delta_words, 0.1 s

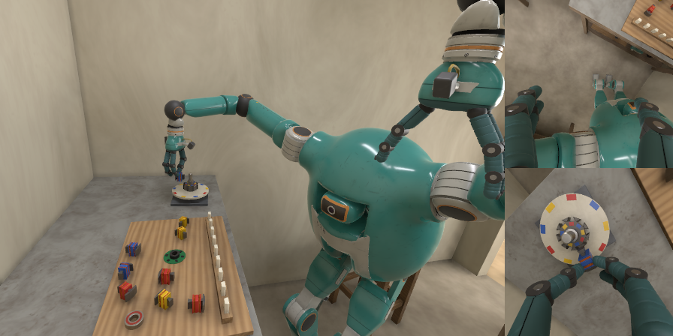R -267 367 911, 1 100 -1, -35 -1 -94, 16, tips 0 -15 146, 12 13 148, -12 23 146. L 279 106 353, 0 100 0, -60 0 80, 126, tips 0 75 145, 12 -74 147, -12 -74 147. Base. Camera 1286, 3 34 94, 100 -8 0

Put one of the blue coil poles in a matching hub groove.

R left 1 away 12 cw 3 close 15t500510496i500486494m500500500 L right 0 B500500500
